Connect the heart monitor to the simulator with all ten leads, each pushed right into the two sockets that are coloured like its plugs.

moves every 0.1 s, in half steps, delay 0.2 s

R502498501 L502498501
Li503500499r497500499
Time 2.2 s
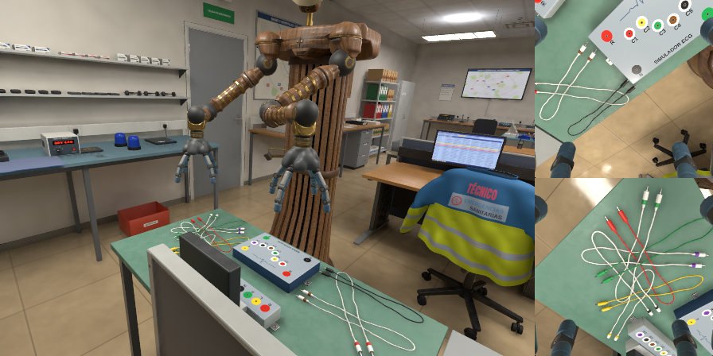C518 R422603566500600500577500436195t500390679i609500679m500609679r391500679e415537671 L530587467500600500423500564195t500610679i610500679m500390679r390500679e507525569

Li513500495r487500495
Li523500489r477500489
Li525500486r475500486
Li523500484r477500484
Li515500488r485500488
Li510500492r490500492
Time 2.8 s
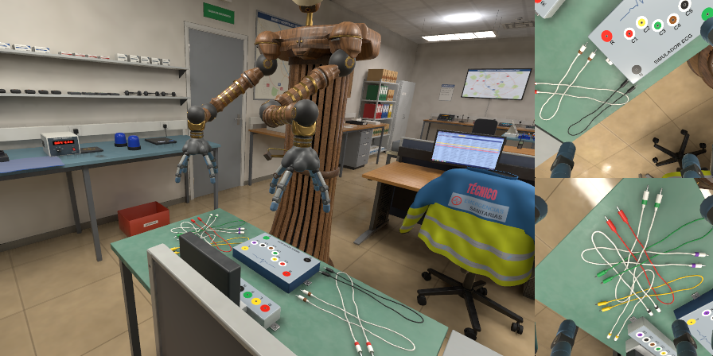C518 R422603566500600500577500436195t500390679i609500679m500609679r391500679e415537671 L530587467500600500423500564195t500610679i636500666m500390679r364500665e507525569

hold
Lt500499500m500501500
Rt500506500i494500500m500494500r506500500 Lt500494500m500506500
R504496502t500512500i489500500m500489500r511500500 L504498502t500489500m500512500
Ri489500500m500489500r511500500 Lt500488500m500512500
Rt500509500i489500500m500489500r511500500 Lt500491500m500511500
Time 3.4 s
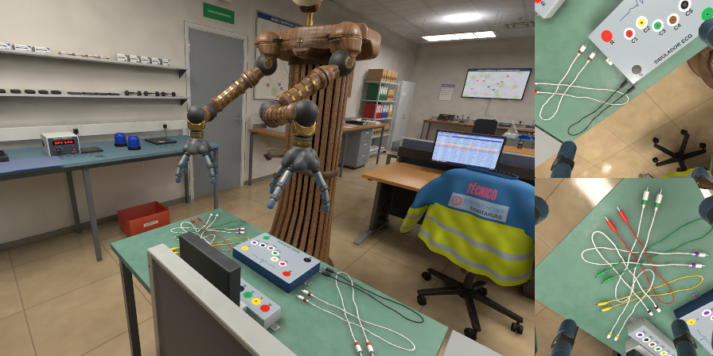C518 R422603566500600500577500436187t500396679i604500679m500604679r396500679e415537671 L530587467500600500423500564187t500604679i646500657m500396679r354500657e507525569

Rt500506500i489500500m500489500r511500500 Lt500494500m500511500
Rt500505500i489500500m500489500r511500500 L502498501t500495500m500511500
Rt500505500i489500500m500489500r511500500 Lt500495500m500511500
Rt500507500i489500500m500489500r511500500 Lt500493500m500511500
Rt500508500i489500500m500489500r511500500 Lt500492500m500511500
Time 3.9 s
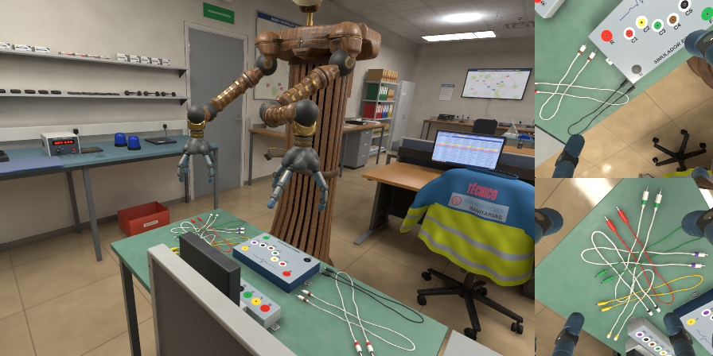C518 R422603566500600500577500436159t500408679i587500679m500587679r413500679e415537671 L530587467500600500423500564158t500591679i646500657m500414679r354500657e507525569

R504496502t500508500i489500500m500489500r511500500 L505498503t500492500m500511500
Rt500508500i489500500m500489500r511500500 Lt500492500m500512500
Rt500509500i489500500m500489500r511500500 Lt500492500m500512500
Rt500509500i488500500m500488500r512500500 Lt500492500m500512500
Rt500509500i488500500m500488500r512500500 L502498501t500492500m500512500
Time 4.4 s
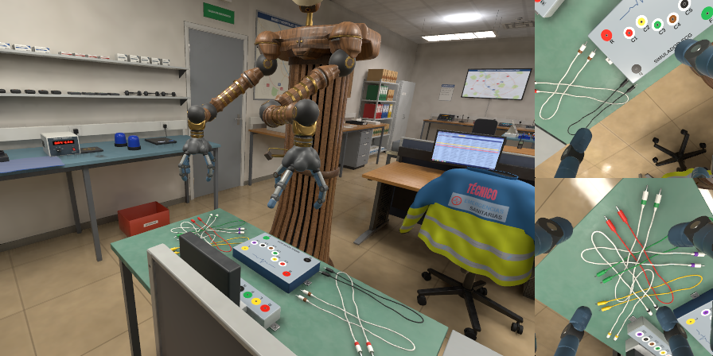C518 R422602567500600500577500436130t500420679i571500679m500571679r429500679e415537671 L530587467500600500423500564129t500579679i646500657m500431679r354500657e507525569

Rt500509500i488500500m500488500r512500500 Lt500492500m500512500
Rt500511500i487500500m500487500r513500500 Lt500490500m500512500
Rt500512500i487500500m500487500r513500500 Lt500489500m500513500
Rt500512500i487500500m500487500r513500500 Lt500488500m500513496
Rt500513500i487500500m500487500r513500500 Lt500488500m500513491 B501501500
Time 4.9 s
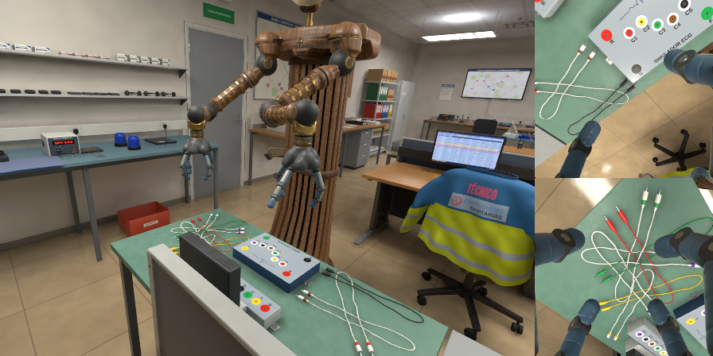C518 R422602567500600500577500436097t500436679i553500679m500553679r447500679e415537671 L530587467500600500423500564098t500565679i646500657m500448679r354500657e507525569

Rt500513500i487500500m500487500r513500500 Lt500487500m500511488 B504507499
Rt500513499i487500499m500487499r513500499 Lt500487498m500512487 B508516498
Rt500513499i487500499m500487499r513500499 Lt500487493m500511492 B513526497
Rt500513500i494500500m500494500r506500500 Lt500488489m500511496 B517535496
Rt500512500i495500500m500495500r505500500 Lt500490489m500510499 B521542495
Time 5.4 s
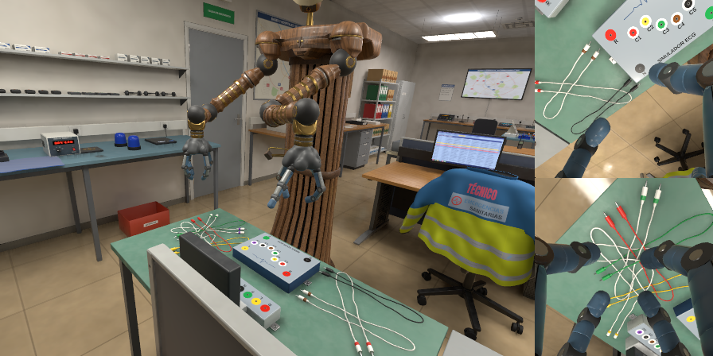C518 R424602562500600500576500435058t500456679i534500679m500534679r466500679e417537665 L531586462501600499424501565058t500546677i646500657m500467664r354500657e509525562

Rt500511500 Lt500488490m500506499 B525548495
Rt500503498i491500497m500491497r509500497 Lt500489494m500506500 B527553494
Rt500501500i499500500m500499500r501500500 Lm500504500 B529557493
Rt500502500i497500499m500498499r503500499 Lt500495499m500503500 B530559493
R504498502t500510497i490500495m500490495r510500495 Lt500496500 B531560493
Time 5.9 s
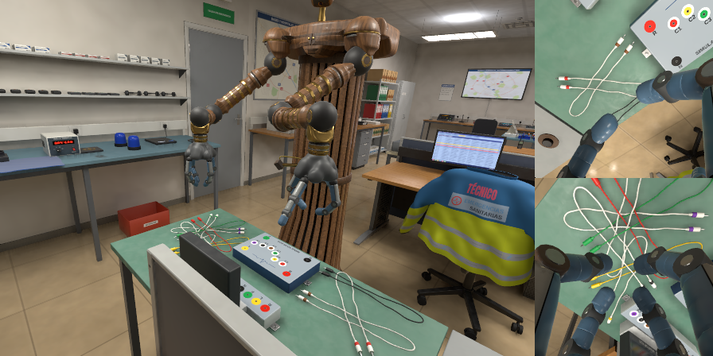C518 R433602536500600500575500434038t500468678i526500678m500526678r474500678e429537640 L539587434500600500425500566030t500528663i646500657m500478663r354500657e518525536

Rt500500501i502500501m500502501r498500501 Lt500496500 B530559493
Rt500500501 B528556493
Lt500498499i498500501m500504498r502500502 B526552494
Lt500499500i501500500m500500499r501500500 B524546495
Lt500499499i501500500m500502499 B520539496
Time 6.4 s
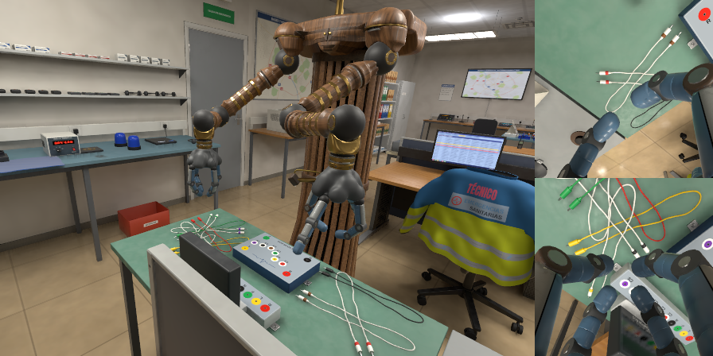C518 R444602506500600500573500432037t500471679i527500679m500528679r473500679e442537611 L547587401500600500427500568024t500523663i645500658m500480663r354500658e528525505

Lt500498500m500498501r499500499 B516532496
B512523497
B507514498
hold
hold
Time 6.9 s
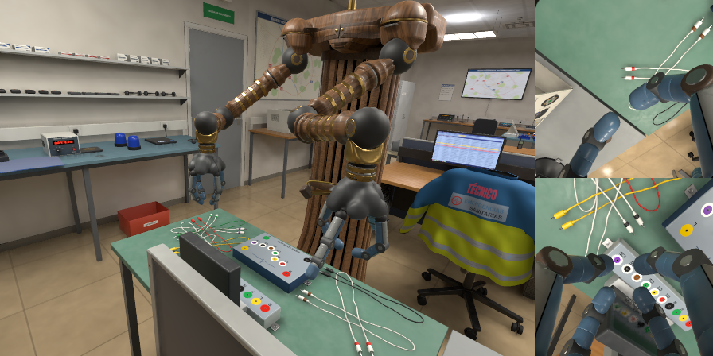C518 R449602492500600501572500431037t500471679i528500679m500528679r472500679e448537597 L551587385500600500428500569022t500521663i645500658m500479663r354500657e533525489

hold
hold
hold
hold
hold
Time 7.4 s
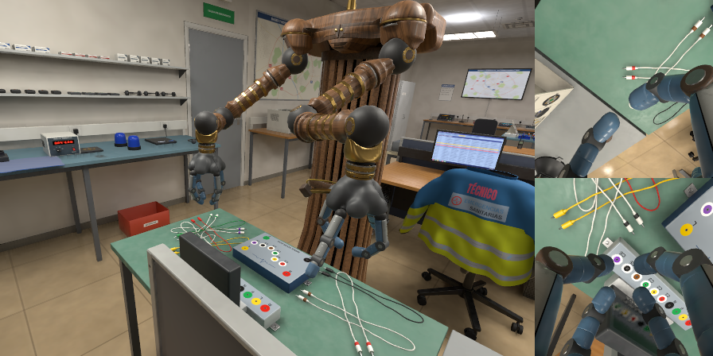C518 R448602493500600500572500431037t500471679i528500679m500528679r472500679e448537597 L550587386500600500428500569022t500521663i645500659m500479663r354500657e533525489

hold
hold
hold
hold
L504498500
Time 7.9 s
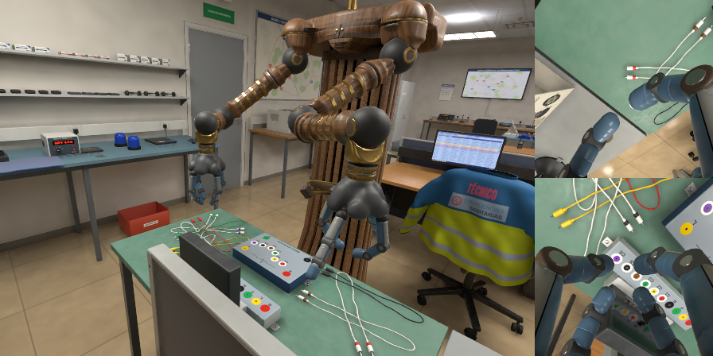C518 R449602492500600500572500431037t500471679i528500679m500528679r472500679e448537597 L550587386500600500428500569022t500521663i645500659m500479663r354500657e533525489

L507498499500502500500
L508496498500504500500
L511494497498506499500
L513492498498506499500
L515490497498508499500
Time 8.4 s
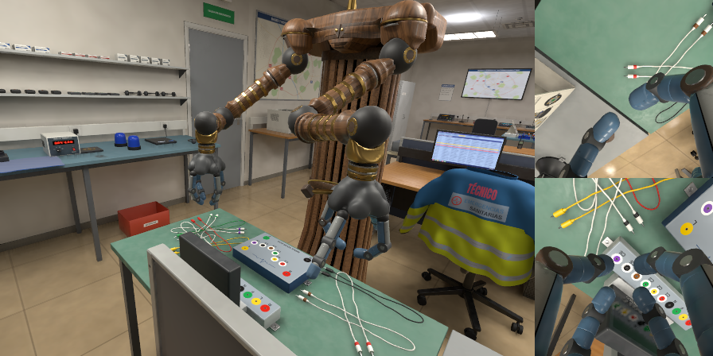C518 R449602492500600500572500431037t500471679i528500679m500528679r472500679e448537597 L551586385501600500430501571022t500521663i645500659m500479663r354500657e534525488

L518490496499508497500
L521490495499510497500
L522488494499512497500
L524486493497514496500e504498488
L526484494497514496500
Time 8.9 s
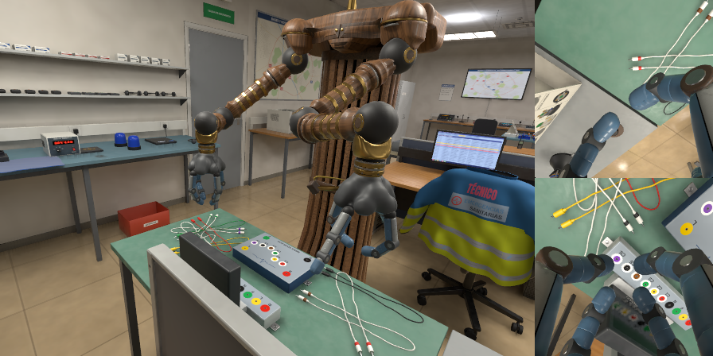C518 R449602492500600500572500431037t500471679i528500679m500528679r472500679e448537597 L556584384503600498437503577022t500521663i645500659m500479663r354500657e535526487

L526484494497514496500
L529482493497516496500
L533482493499518497500
L534480491499520497500
L534478491498522495500e508500486
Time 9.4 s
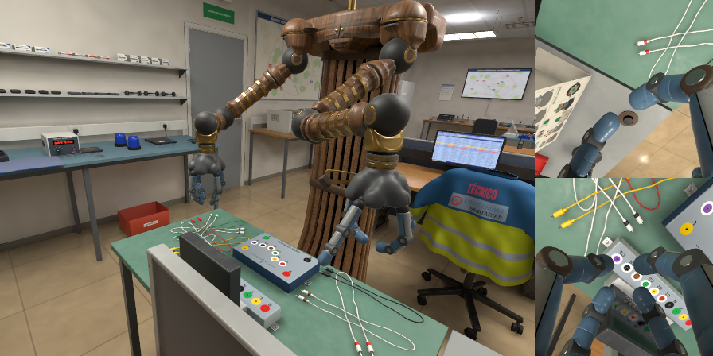C518 R449602492500600500572500431037t500471679i528500679m500528679r472500679e448537597 L563579382505600496449506586022t500521663i645500659m500479663r354500657e537528485

L536476492497522494500
L536474492497522494500
L538474493499524493500
L538474493499526493500
L539472491498528492500
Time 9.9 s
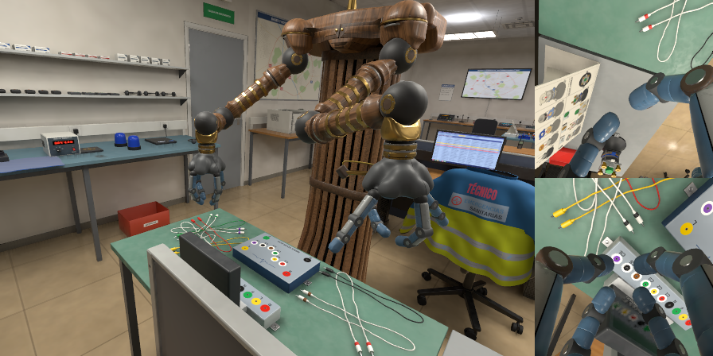C518 R449602492500600500572500431037t500471679i528500679m500528679r472500679e448537597 L573573379510599492470510595022t500521663i645500659m500479663r354500657e540529482

L540470490498528492500
L537468490498530492500
L535466490496534491500
L532464488496536491500e523518487
L526462485494540490500e529524488
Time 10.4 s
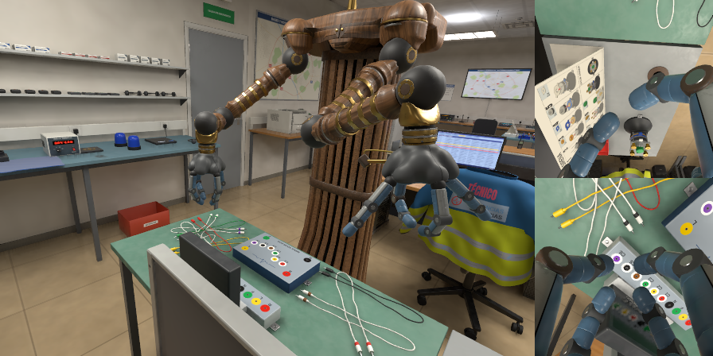C518 R449602492500600500572500431037t500471679i528500679m500528679r472500679e448537597 L583565376514598486500514599022t500521663i645500659m500479663r354500657e545533479

L517462482491544488500e536532492
L502462480489548487500e543538496
L484468482489552487500e548542499
L469478486490552490500e548542503
L456488492490550493500e548542508
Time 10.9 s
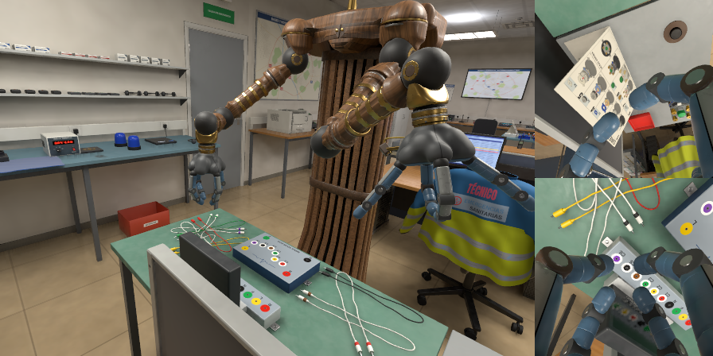C518 R449602492500600500572500431037t500471679i528500679m500528679r472500679e448537597 L584555370516595472543519588022t500521663i645500659m500479663r354500657e555542477

L445496500490550493500e548544512
L436504509491548491500e548544517
L431512515493542492500e548540517
L429516521495536497500e548536517
L434518521495526502500e547532514
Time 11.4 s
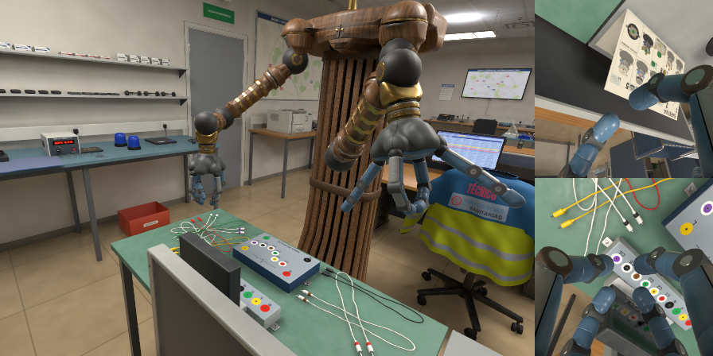C518 R449602492500600500572500431037t500471679i528500679m500528679r472500679e448537597 L568554370510591459579518558022t500521663i645500659m500479663r354500657e568554481

L440516518494516506500e545526509
L448512513493506512500e545522501
L458504507492494519500e542516493
L468498501494488524500e541512488
L477492497495484527500e538508484
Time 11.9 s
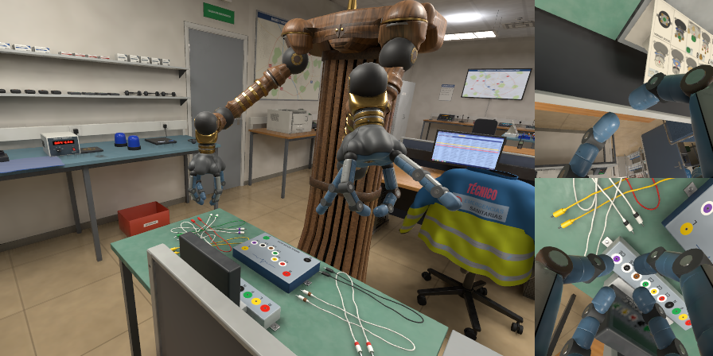C518 R449602492500600500572500431037t500471679i528500679m500528679r472500679e448537597 L552558373500588453584525548022t500521663i645500659m500479663r354500657e581561483

L484488496496482528500e536504483
L488486496496482528500e536502483
L489488499499482527500e536504483
L490492501502482526500e536504483
L491492504502482526500e537504486
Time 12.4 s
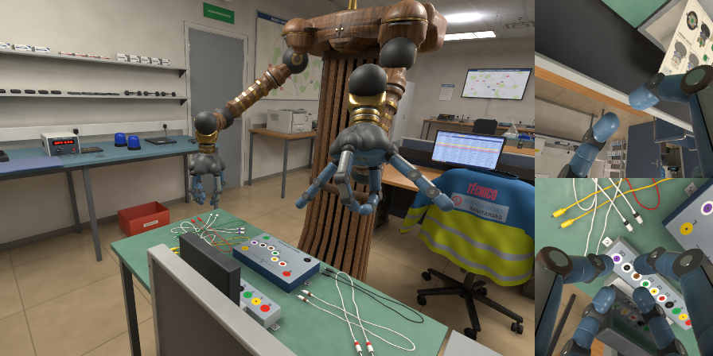C518 R449602492500600500572500431037t500471679i528500679m500528679r472500679e448537597 L546556372488585449567545559022t500521663i645500659m500479663r354500657e591563479

L489496508504482527500e537504490
L489498512506484526500e536504492
L490502515507484524500e536502492
L488504518509484525500e536504492
L487506520510486524500e535504494
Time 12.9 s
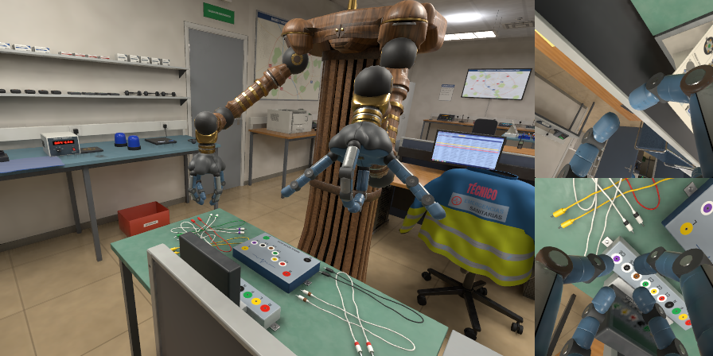C518 R449602492500600500572500431037t500471679i528500679m500528679r472500679e448537597 L542555374477583450544555571022t500521663i645500659m500479663r354500657e602564477

L484504521511488522500e533502493
L480502524511490522500e533498490
L476500523512494520500e533496486
L472494521509500516500e531490476
L467488519507508513500e532484467
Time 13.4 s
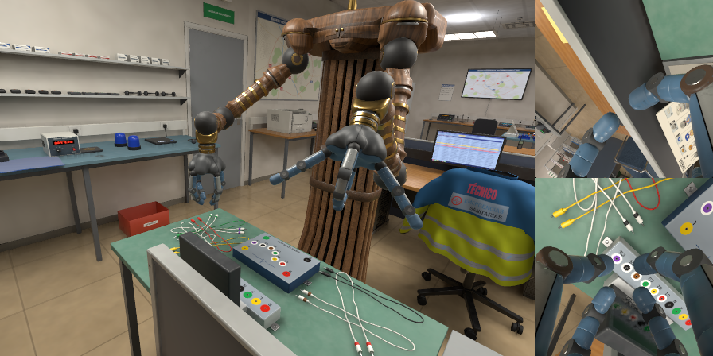C518 R449602492500600500572500431037t500471679i528500679m500528679r472500679e448537597 L537557380466582455524554580022t500521663i645500659m500479663r354500657e611565476

L462482516505514507500e533476456
L461480513501520503500e534468446
L465480510497526496500e536464442
L473484508497528494500e535460439
L480488507496530491500e536456442
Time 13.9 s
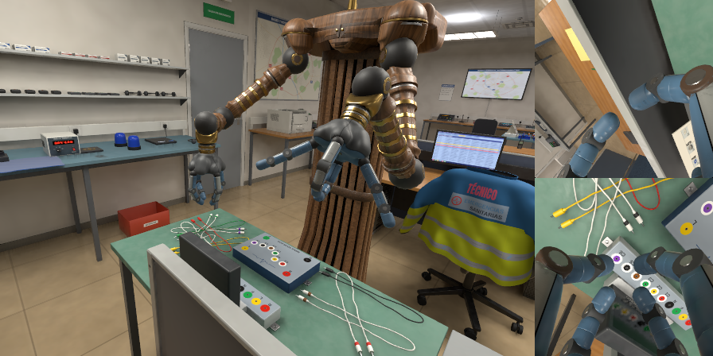C518 R449602492500600500572500431037t500471679i528500679m500528679r472500679e448537597 L526553384457582462533554578022t500521663i645500659m500479663r354500657e620558465

L489496508497528489500e536456447
L497502505498526487500e537454449
L503508506498524487500e537454452
L511514506499524486500e539454457
L518520505501522485500e537454461
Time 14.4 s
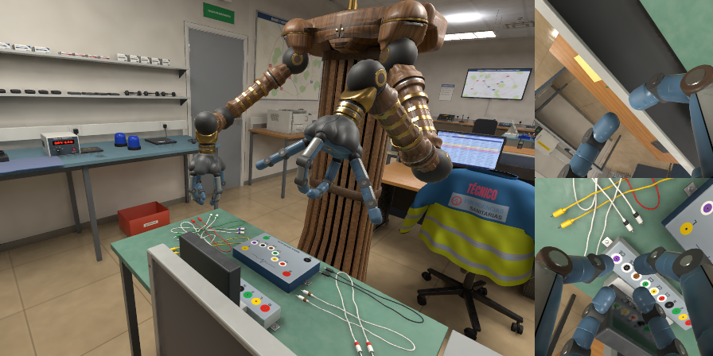C518 R449602492500600500572500431037t500471679i528500679m500528679r472500679e448537597 L523554386458585469556551565022t500521663i645500659m500479663r354500657e631547452

L525522504501518485500e538454464
L529526505501516485500e539456466
L534528505503516486500e537456470
L538530505506514485500e535456473
L545532506506512485500e533456477
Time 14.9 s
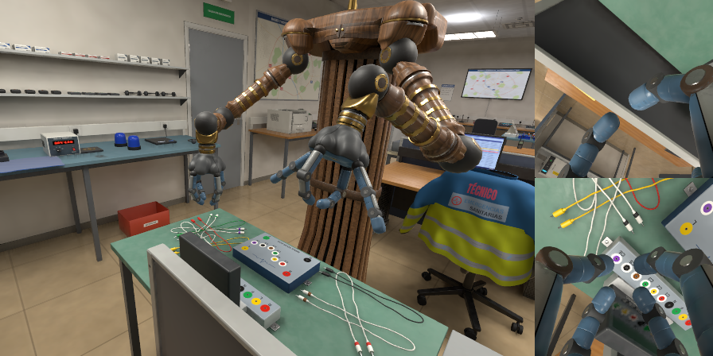C518 R449602492500600500572500431037t500471679i528500679m500528679r472500679e448537597 L530561387466591477573541554022t500521663i645500659m500479663r354500657e643536443

L547532505506512485500e534458480
L550532504506510485500e531460480
L553532504508508486500e528462481
L553530504508506486500e526462485
L553528504508506486500e526464487
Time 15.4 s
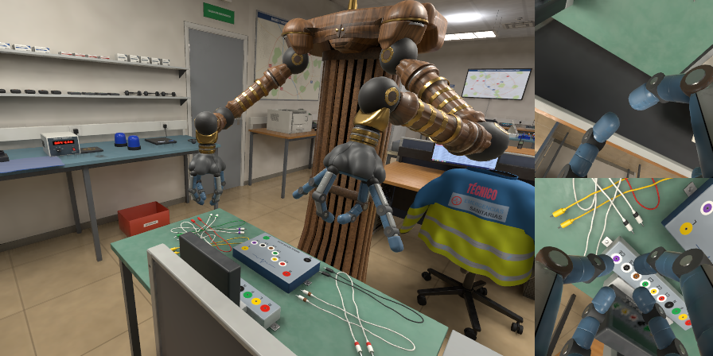C518 R449602492500600500572500431037t500471679i528500679m500528679r472500679e448538597 L544571388477596484583527548022t500521663i645500659m500479663r354500657e654526439

L554526505507506488500e525466488
L554526505507504488500e524468490
L552522505508502489500e518468492
L549520506507502490500e517472493
L547520505506502489500e517474493
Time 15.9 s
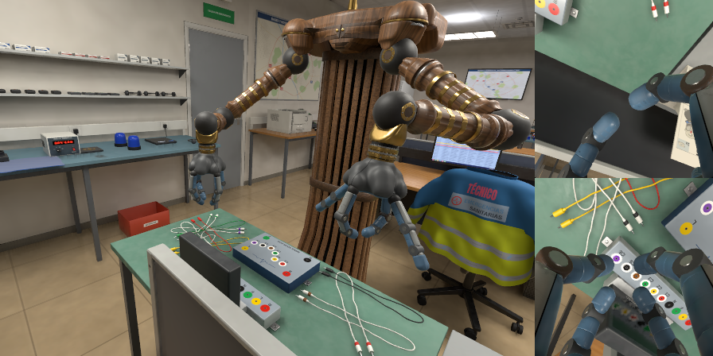C518 R449602492500600500572500431037t500471679i528500679m500528679r472500679e448537597 L559579388488599492587515546022t500521663i645500659m500479663r354500657e662517438

L546518507506502489500e515478494
L543514505507502492500e512478495
L537512507506500494500e509482496
L534510505504500493500e507482495
L529508505503500495500e506482494
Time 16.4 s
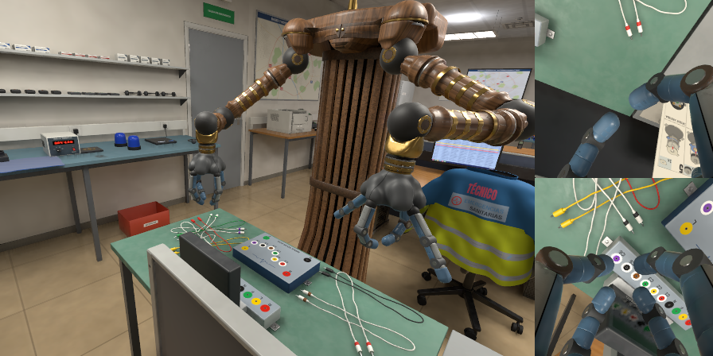C518 R449602492500600500572500431037t500471679i528500679m500528679r472500679e448537597 L571585389495600497589505545022t500521663i645500659m500479663r354500657e668511437

L525508504503500495500e503486495
L522506505503500495500e502492496
L516502504e499494497
L512500504e497496496
L506500506501500498500
